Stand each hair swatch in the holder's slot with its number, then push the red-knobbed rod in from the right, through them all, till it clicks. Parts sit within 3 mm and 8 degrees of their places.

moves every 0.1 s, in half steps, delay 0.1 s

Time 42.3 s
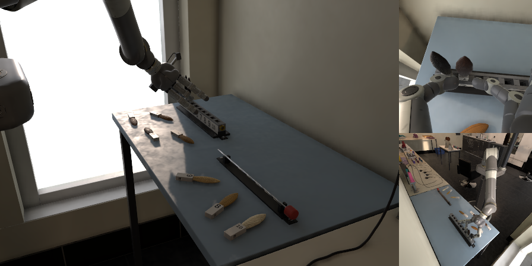C524 R491610588562572532546500411024t500476658i530624657m500523660r470622660e437489498

R490498495
R480494492
R471490489t500495500
R475490483492494503500
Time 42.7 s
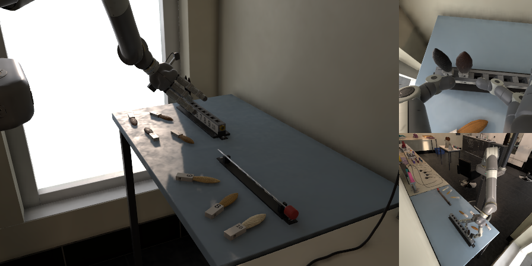C524 R488609587562572533546500411040t500468658i530624657m500531660r470622659e436487498

R484490478481486506500t500499500
R492490469475480508500
R489490461474476511500
R484492451472476511500
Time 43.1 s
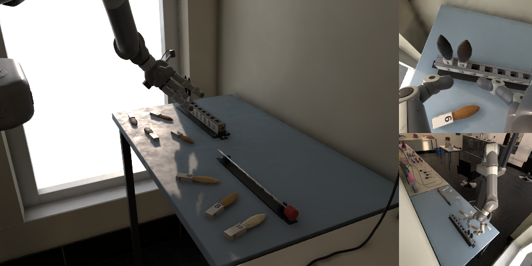C524 R484607582556577530555492417043t500466658i530624657m500531660r470622659e438481495

R480494439472476511500
R473498427472476511500
R467504414472476511500
R465508413472476511500
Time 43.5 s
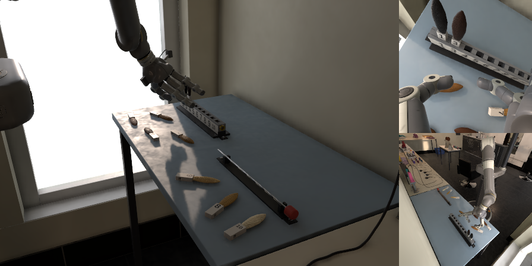C524 R479606568545586522570481432043t500465658i530624657m500531660r470622659e444473487

R465512419472476509500
R469514432472476509500
R475514443471476508500
R478514453471476508500
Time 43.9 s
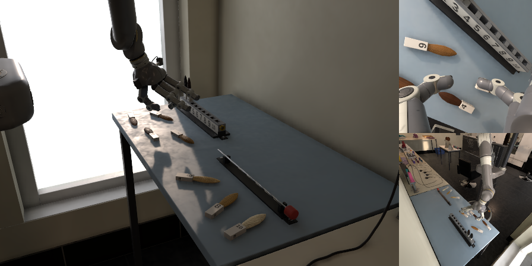C524 R471609550536592511583473451043t500465658i530624657m500531660r470622659e449468480

R480514460471476508500
R486512465471476508500
R488510470472476505500
R489510474472476505500
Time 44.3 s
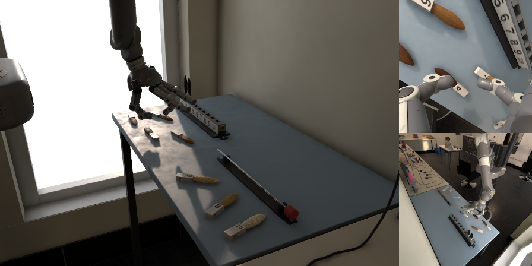C524 R467611541531595497592469475043t500465658i530624657m500531660r470622659e453471478

R491510478472476505500
R491508480472476505500
R492508482472476505500
R493508485472478505500
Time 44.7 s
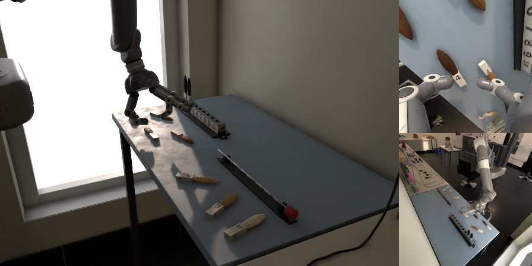C524 R465613535530594483595470500043t500465658i530624657m500531660r470622659e454476480

R494508487472476505500
R494506489472476505500
R497506492472476505500
R498506494472476505500
